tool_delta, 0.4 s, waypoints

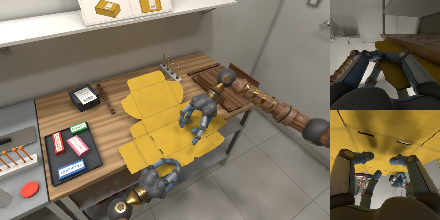R 131 706 577, -51 81 -30, 8 -31 -95, 157, tips 0 -55 179, 32 0 179, 0 122 168, -30 0 179. L 67 751 400, 71 15 69, -57 70 43, 3, tips 0 12 178, 12 1 177, -1 -10 178, -11 0 178. Base. Camera 1607, 2 72 70, 100 -3 0

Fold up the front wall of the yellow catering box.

R513494519500500501507t500500500i500500501m500508497r501500500 L496497497500505487497t496479486i484490490m501530478r530509477 B500500500
